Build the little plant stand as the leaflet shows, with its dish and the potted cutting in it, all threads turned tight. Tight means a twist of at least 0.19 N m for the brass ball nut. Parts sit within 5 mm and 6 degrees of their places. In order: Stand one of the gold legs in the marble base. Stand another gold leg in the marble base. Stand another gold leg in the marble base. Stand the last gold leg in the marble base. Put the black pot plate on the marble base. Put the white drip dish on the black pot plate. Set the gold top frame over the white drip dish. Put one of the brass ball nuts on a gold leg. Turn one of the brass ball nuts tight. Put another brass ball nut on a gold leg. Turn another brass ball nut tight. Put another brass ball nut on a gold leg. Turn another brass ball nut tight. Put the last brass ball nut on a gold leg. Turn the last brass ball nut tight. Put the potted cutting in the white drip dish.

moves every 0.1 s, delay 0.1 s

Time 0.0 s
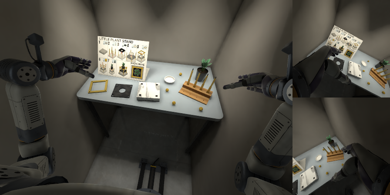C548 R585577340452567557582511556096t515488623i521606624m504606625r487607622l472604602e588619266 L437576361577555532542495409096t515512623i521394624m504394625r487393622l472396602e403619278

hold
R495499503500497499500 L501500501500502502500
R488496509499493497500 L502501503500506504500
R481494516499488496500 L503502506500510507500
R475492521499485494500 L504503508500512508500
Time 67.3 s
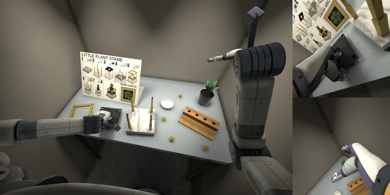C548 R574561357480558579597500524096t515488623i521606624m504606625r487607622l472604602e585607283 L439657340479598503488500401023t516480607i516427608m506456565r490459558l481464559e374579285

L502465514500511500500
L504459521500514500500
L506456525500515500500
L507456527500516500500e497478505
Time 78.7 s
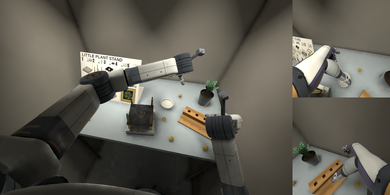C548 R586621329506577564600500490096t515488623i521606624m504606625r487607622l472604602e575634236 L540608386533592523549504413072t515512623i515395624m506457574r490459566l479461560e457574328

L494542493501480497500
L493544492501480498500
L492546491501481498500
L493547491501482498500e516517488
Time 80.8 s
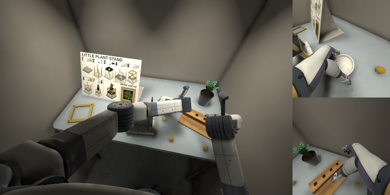C548 R586621329506577564600500490096t515488623i521606624m504606625r487607622l472604602e575634236 L534659380521588543590500456072t515512623i515395624m506457574r490459566l479461560e475595313

hold
Lt500493501i500505501
Li500507501
Li500507500
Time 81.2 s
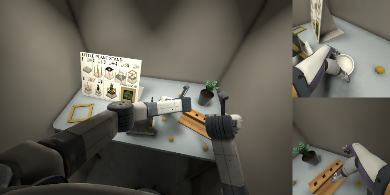C548 R586621329506577564600500490096t515488623i521606624m504606625r487607622l472604602e575634236 L534658380521588543590500456061t515505624i515400625m506457574r490459566l479461560e475595314

Li500505500
Li500501500
Lt500499499i500499500
Lt500496500
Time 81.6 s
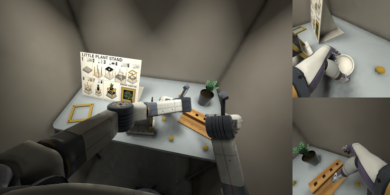C548 R586621329506577564600500490096t515488623i521606624m504606625r487607622l472604602e575634236 L534658380521588543590500456057t515503625i515406625m506457574r490459566l479461560e475595313

Lt500495500
Lt500497500
Lt500495501i500507501
Lt500490501i501514501m500500497r500500497l500500498
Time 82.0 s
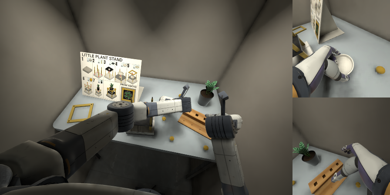C548 R586621329506577564600500490096t515488623i521606624m504606625r487607622l472604602e575634236 L534658380521588543590500456054t515500624i515405625m506457574r490459566l479461560e475595313

Lt500486501i501517501l501500497
Lt500485501m500500497r500500497
Lt500484501i500515501m500500497r500500497l501499497
Lm500500497
Lm500500497r500500497l500500498
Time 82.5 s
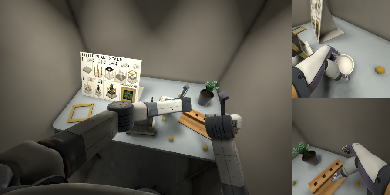C548 R586621329506576564600500490096t515488623i521606624m504606625r487607622l472604602e575634236 L534658380521588543590500456053t515499625i515407625m506457570r490459561l479461556e475595314

Li501516501m500500497r500499497l500500498
Ll501501501
hold
hold
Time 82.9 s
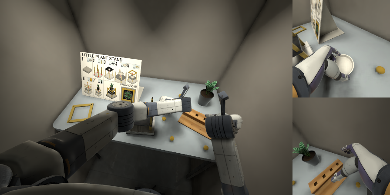C548 R586621329506576564600500490096t515488623i521606624m504606625r487607622l472604602e575634236 L534658380521588543590500456053t515500625i515407625m506457566r490459558l479461555e475595314

Ll501500502
Lt501484500
Ll501501502
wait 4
L500491500
L500483500
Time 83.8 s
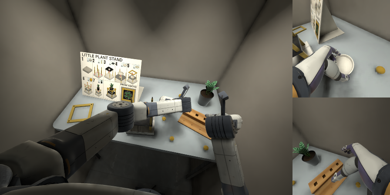C548 R586621329506577564600500490096t515488623i521606624m504606625r487607622l472604602e575634236 L534658380521588543590500456053t515499625i515407625m506457566r490459558l480463557e475595313

L500486500
L500495500
hold
hold
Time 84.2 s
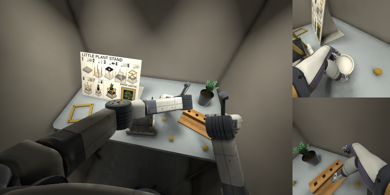C548 R586621329506577564600500490096t515488623i521606624m504606625r487607622l472604602e575634236 L534654380521588543590500456053t515499625i515407625m506457566r490458558l480463557e474594315

L499487499500503500500e491494508
L498472498500506500500e480489514
L494459495500510500500e469486518
L491452491500513500500e462484519
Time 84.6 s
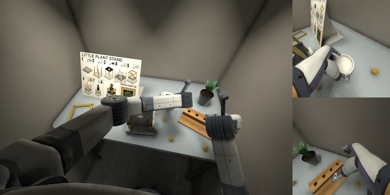C548 R586621329506576564600500490096t515488623i521606624m504606625r487607622l472604602e575634235 L533644379524588541586500449053t515499625i515407625m506457566r490459558l480463557e466590320

L487450487500516500500e457483518
L485451484500517500500e456482515
L482453482500518500500e455481512
L479456480500519500500e454482508
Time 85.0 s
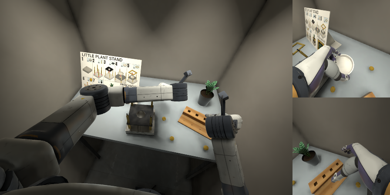C548 R586621329506576564600500490096t515488623i521606624m504606625r487607622l472604602e575634236 L527623372534588534571500429053t516499625i515407625m506457566r490459558l480463557e447583326

L477463479499519500500e452483504
L475469479499520500500e451482501
L473476479500520500500e450486496
L471482479500519500500
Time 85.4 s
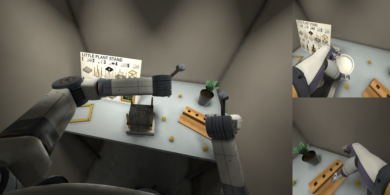C548 R586621329506576564600500490096t515488623i521606624m504606625r487607622l472604602e575634236 L519610364541588525551500414053t516499625i515407625m506457566r490459558l480463557e432577327

L469489479499519500500
L469496480499519500500
L467506480500520500500
L466516481500520500500
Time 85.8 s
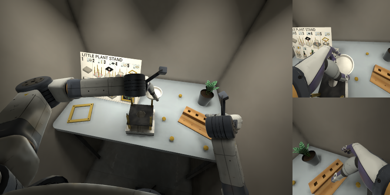C548 R586621329506576564600500490096t515488623i521606624m504606625r487607622l472604602e575634236 L504607353547588511522500402053t516499625i515407625m506457566r490458558l480463557e404573319

L467528483500519500500e449496466
L470536486500517500500
L479539491499514500500
L488540495499510500500
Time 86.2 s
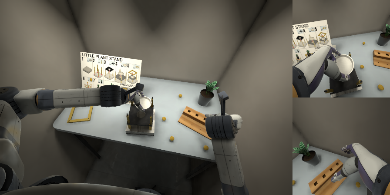C548 R587621329506576564600500490096t515488623i521606624m504606625r487607622l472604602e575634236 L493619347547588500499500400053t515499625i515407625m506457566r490458558l480463557e389573308

L496534499500505500500
L498528500
L500515500
hold
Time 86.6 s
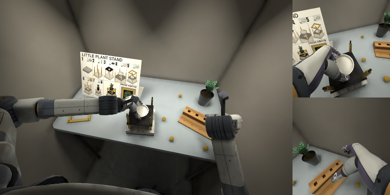C548 R586621329506577564600500490096t515488623i521606624m504606625r487607622l472604602e575634235 L491633346547588496492500400053t516499625i515407625m506457566r490458558l480463557e386577303

L500500500
hold
hold
L500504500
L500508499
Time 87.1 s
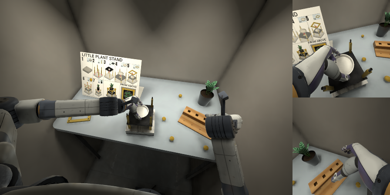C548 R586621329506577564600500490096t515488623i521606624m504606625r487607622l472604602e575634236 L491633346547588497492500400053t516499625i515407625m506457566r490458558l480463557e386578303

L500509499
L500508500
hold
hold
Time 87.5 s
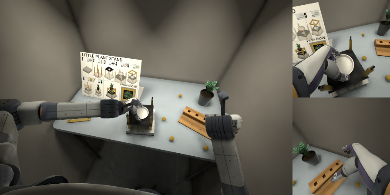C548 R586621329506577564600500490096t515488623i521606624m504606625r487607622l472604602e575634236 L491637346547588496492500400053t516499625i515407625m506457566r490458558l480463557e386580302

L500501500500500501500
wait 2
Lt500488501i500512501l500501501
Lt500496500i500504500l500500501
Lt500501500i500499500l500499500
Lt500503500i500497500l500499499
L500500500t500505500i500495500
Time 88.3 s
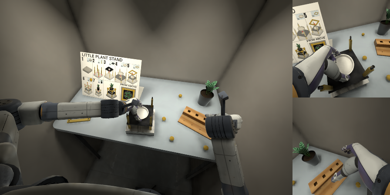C548 R586621329506577564600500490096t515488623i521606624m504606625r487607622l472604602e575634236 L491637346546588496492500400057t516502624i515404625m506457566r490458558l479462557e387580303

Lt499509499i500492499m500500504r500500502l500500501
Lt499507499m500500506
Li500497500m500500506r500501506l500499501
Lm500500504l500499501
Lr500501505
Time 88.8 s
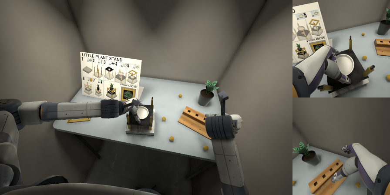C548 R586621329506577564600500490096t515488623i521606624m504606625r487607622l472604602e575634236 L491637346546588496492500400069t515510623i515396624m506457572r490459561l479462558e387580303

Lr500500502
hold
Lt500499500r500500501
hold
L500499500
Lm500500501
hold
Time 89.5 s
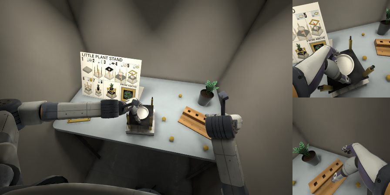C548 R586621329506576564600500490096t515488623i521606624m504606625r487607622l472604602e575634236 L491637346546588496492500400066t515509623i515399625m506457574r490460566l479461559e387580303

hold
L500490500e498492502
L500480500e497488503
L500476500e497487503
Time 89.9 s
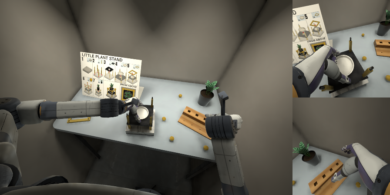C548 R586621329506576564600500490096t515488623i521606624m504606625r487607622l472604602e575634236 L491634346547588497492500400066t515509623i515399625m506457574r490460566l479461559e386579303

L500479499
L500486500
hold
hold
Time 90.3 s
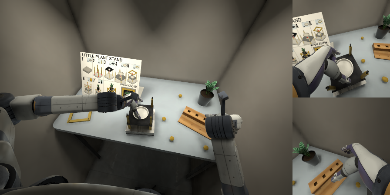C548 R586621329506576564600500490096t515488623i521606624m504606625r487607622l472604602e575634236 L491627346546588497492500400066t515509623i515399625m506457574r490460566l479461559e385575304

hold
L498488501501500501500t500488500i500511500
L493476503503499502500t500484496
L479474507507497503500t500486493i500510497
